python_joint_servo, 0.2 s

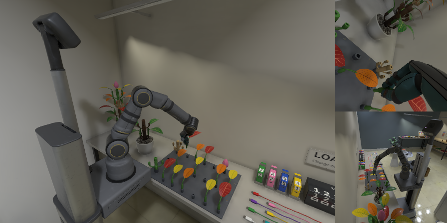R joints 33 23 -1 108 52 54 -141, 465 -135 183, 27 -11 -96, 38 93 0, 4, tips 13 28 104, 20 43 106, 6 47 105. Torso joints 582. Base. Camera -299 -597 715, 74 59 -34, 62 -78 -2
arm.servo_j([0.571, 0.404, -0.017, 1.879, 0.904, 0.951, -2.454])
arm.gripper.move(0.004)
arm.move_thumb(0.013, 0.028, 0.104)
arm.move_index(0.020, 0.043, 0.106)
arm.move_middle(0.006, 0.047, 0.105)
torso.move(0.582)
base.move(0.000, 0.000, 0.000)

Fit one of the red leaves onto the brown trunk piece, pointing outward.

arm.servo_j([0.409, 0.234, 0.050, 2.032, 0.967, 0.695, -2.173])
arm.gripper.move(0.000)
arm.move_thumb(0.014, 0.036, 0.102)
arm.move_index(0.019, 0.041, 0.104)
arm.move_middle(0.005, 0.044, 0.104)
